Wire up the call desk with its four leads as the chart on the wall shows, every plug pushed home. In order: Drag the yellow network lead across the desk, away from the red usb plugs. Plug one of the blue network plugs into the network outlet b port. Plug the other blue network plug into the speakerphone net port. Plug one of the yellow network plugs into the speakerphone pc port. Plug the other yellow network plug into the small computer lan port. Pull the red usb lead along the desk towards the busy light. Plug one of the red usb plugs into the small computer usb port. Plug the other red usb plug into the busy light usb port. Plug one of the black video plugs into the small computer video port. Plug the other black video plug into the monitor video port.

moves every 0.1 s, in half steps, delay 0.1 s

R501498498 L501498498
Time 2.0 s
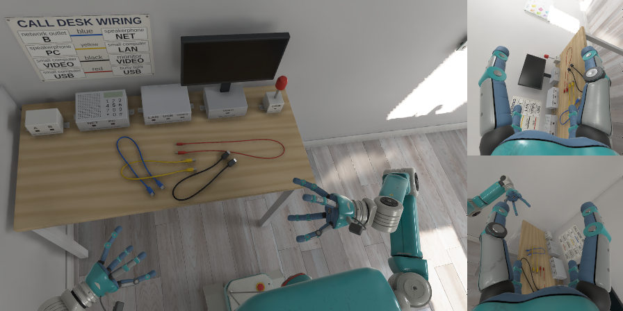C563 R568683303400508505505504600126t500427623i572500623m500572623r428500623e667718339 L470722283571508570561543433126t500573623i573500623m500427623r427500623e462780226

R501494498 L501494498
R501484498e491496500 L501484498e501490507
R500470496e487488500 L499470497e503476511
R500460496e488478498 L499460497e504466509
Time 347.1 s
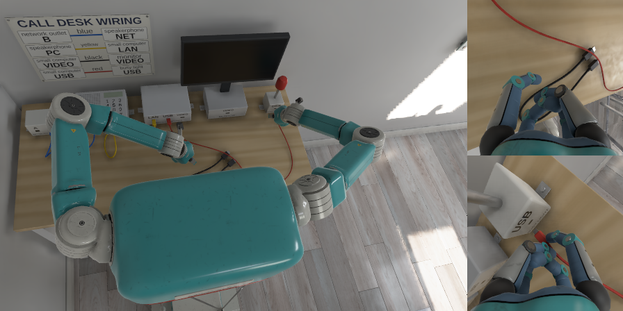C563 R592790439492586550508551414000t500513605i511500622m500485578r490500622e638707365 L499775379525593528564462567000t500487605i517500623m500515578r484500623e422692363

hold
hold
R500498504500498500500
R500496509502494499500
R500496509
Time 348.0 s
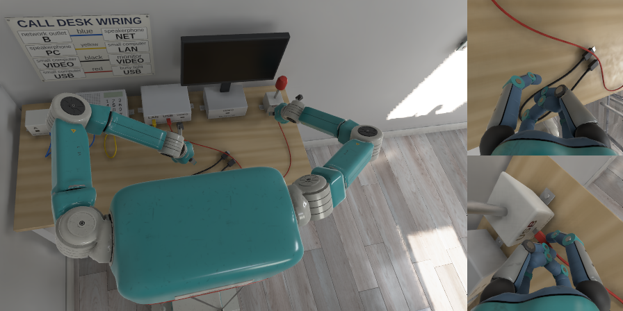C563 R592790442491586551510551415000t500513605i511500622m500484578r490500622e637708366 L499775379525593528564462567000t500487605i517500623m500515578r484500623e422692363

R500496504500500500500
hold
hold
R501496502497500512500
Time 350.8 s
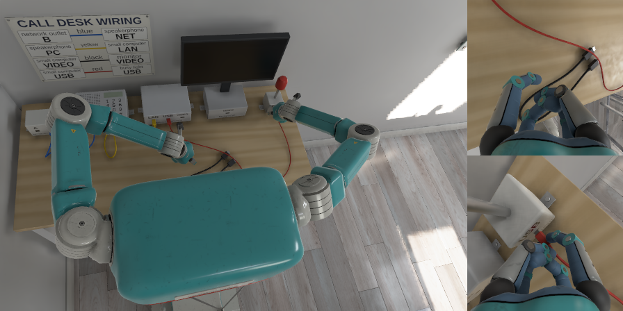C563 R592789443499586552515551415000t500513605i511500622m500484578r490500622e635708368 L499775379525593528564462567000t500487605i517500623m500515578r484500623e422692363

R501494508495498528500
R501494506497500523500
R498494505503500501500e496496506
R496494506505500482500
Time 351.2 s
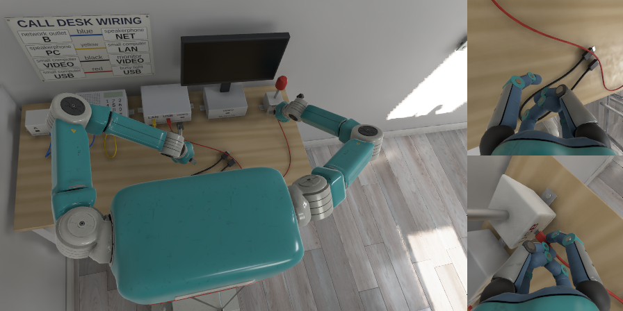C563 R592789443486586548507550413000t500513605i511500622m500485578r490500622e637707366 L499775379525593528564462567000t500487605i517500623m500515578r484500623e422692363

hold
R497494508502500499500
hold
hold
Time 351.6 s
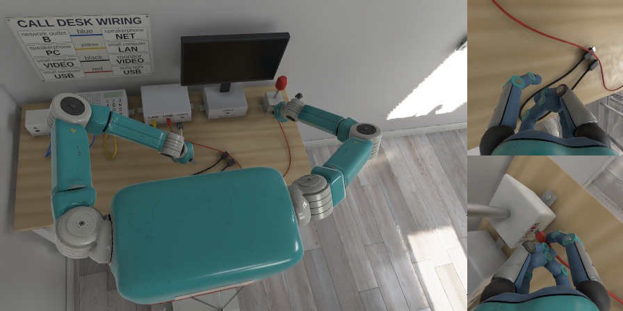C563 R592789443492586550510550414000t500513605i511500622m500485578r490500622e636707368 L499775379525593528564462567000t500487605i517500623m500516578r484500623e422692363

hold
R499494507499500512500 Lt500497497
R501494506498500520500
R500494509
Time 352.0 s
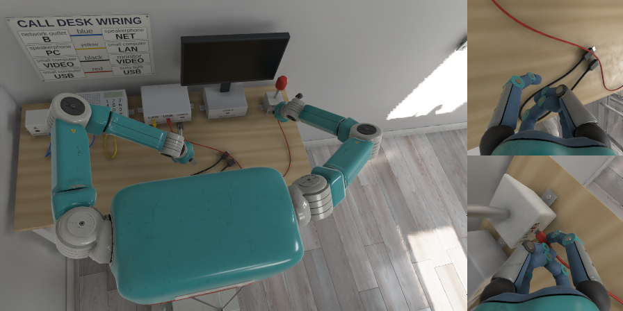C563 R592789443489587549509550414000t500513605i511500622m500485578r490500622e636707367 L499775379525593528564462567000t500487605i517500623m500515578r484500623e422692363

R497494508504500498500
R494494507505498482500
R494494507507500475500 Lt500497498
R493494510507500477500
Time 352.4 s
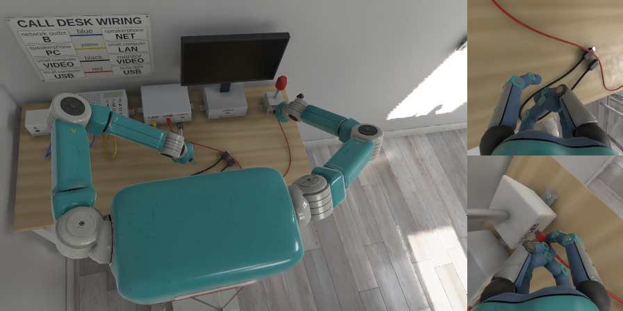C563 R592789443489586549509550414000t500513605i511500622m500485578r490500622e636707367 L499775379525593528564462567000t500487605i517500623m500515578r484500623e422692363

R495494509505500487500
R497494508501500506500
R500494509496500521500
R500492511496500526500
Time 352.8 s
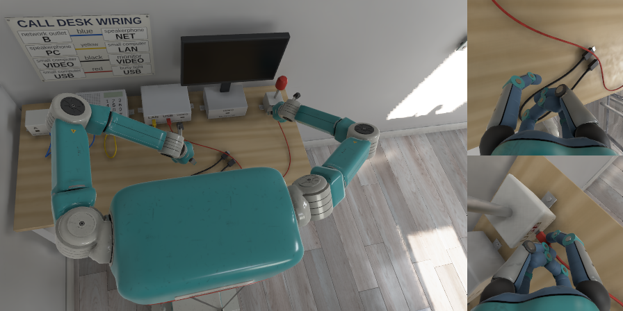C563 R592789443497586551513551415000t500513605i511500622m500485578r490500621e635708368 L499775379525593528564462567000t500487606i517500623m500516578r484500623e422692363

R500492509498500520500
R498494510503498501500
R495494509505498482500 Lt500497496
R495492509505500487500e490498511
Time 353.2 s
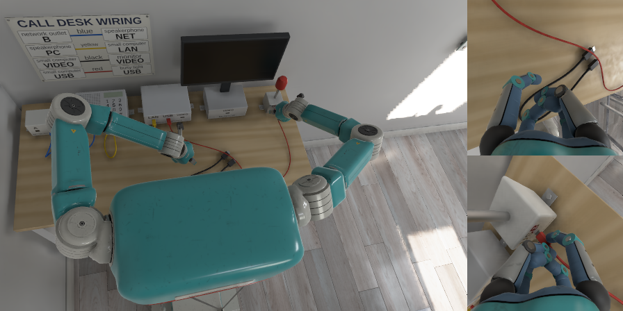C563 R592789443487586549508550414000t500513605i511500622m500485578r490500621e636707367 L499775379525593528564462567000t500487605i517500623m500515578r484500623e422692363

R496492511504500498500
R498492510502500504500
Lt500497498
hold
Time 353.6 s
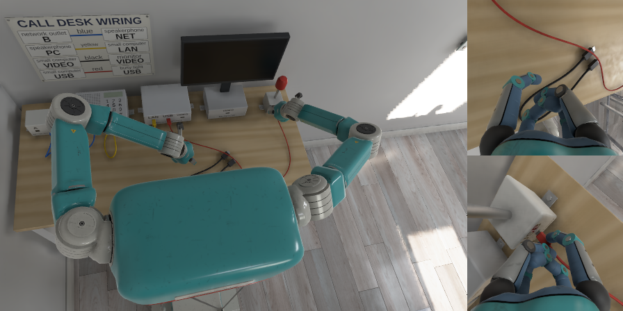C563 R592789443492586550510550414000t500513605i511500622m500484578r490500621e635707368 L499775379525593528564462567000t500487604i517500623m500515578r484500623e422692363

hold
R498494510499500513500 Lt500497498
R500494511497500523500
R500494511498500520500
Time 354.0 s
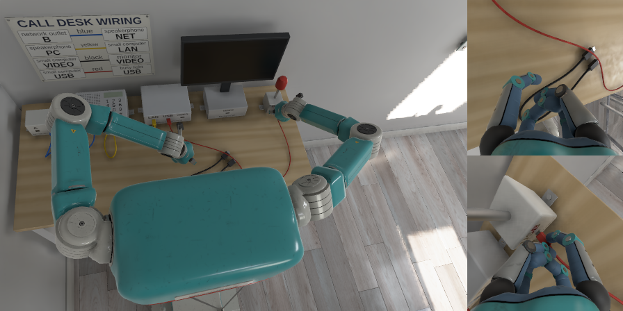C563 R592789444487587548507549413000t500513605i511500622m500485578r490500621e636706368 L499775379525593528564462567000t500487605i517500623m500515578r484500623e422692363

R500494511
R498494510503498492500
R495494509507500477500
R493494510511500469500
